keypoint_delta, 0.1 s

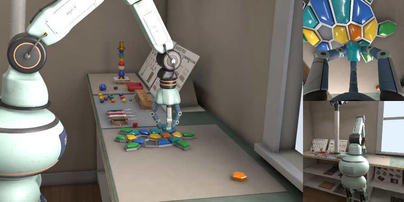R 65 493 1467, 0 100 0, 92 0 -40, 38, tips 0 -27 147, 24 14 146, -23 14 146. Base. Camera 1362, 0 26 97, 100 -2 0

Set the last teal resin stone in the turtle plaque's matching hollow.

R458513481513500496484500503t500506497i492495496m507496497 B500500500
